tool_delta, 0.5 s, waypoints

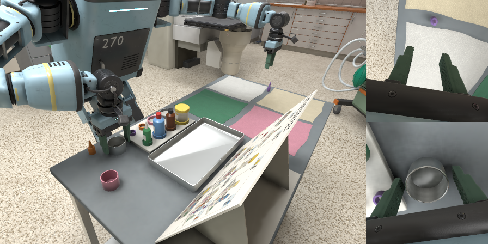R -204 444 552, -1 100 0, -63 -1 -78, 73. L 449 337 1084, 0 100 0, -63 0 -78, 40. Base. Camera 472, 1 54 84, 100 -3 0

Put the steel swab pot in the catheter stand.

R500500499500500500492 L500500500
